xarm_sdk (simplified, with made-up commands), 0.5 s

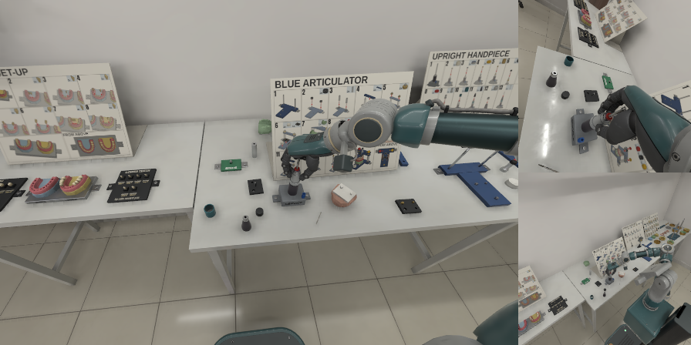R 471 -142 112, 3 4 -100, 57 82 5, 16, tips 15 31 124, 24 62 125, 6 61 125, -10 43 56, -22 42 51. Base. Head -6 49. Camera 130 -11 520, 65 -6 -75, -10 -100 0
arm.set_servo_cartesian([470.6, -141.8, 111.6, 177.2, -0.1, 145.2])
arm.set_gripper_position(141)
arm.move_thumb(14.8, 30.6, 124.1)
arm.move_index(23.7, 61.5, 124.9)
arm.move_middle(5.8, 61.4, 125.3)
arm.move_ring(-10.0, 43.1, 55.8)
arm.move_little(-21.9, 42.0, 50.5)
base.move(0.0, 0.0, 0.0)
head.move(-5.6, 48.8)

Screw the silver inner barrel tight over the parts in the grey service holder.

arm.set_servo_cartesian([470.1, -141.6, 111.0, 177.1, 0.0, 108.3])
arm.set_gripper_position(9)
arm.move_thumb(17.7, 46.0, 119.6)
arm.move_index(22.7, 55.0, 122.9)
arm.move_middle(6.0, 51.7, 121.4)
arm.move_ring(-10.3, 42.7, 55.9)
arm.move_little(-21.3, 41.6, 50.8)
base.move(0.0, -0.2, 0.0)
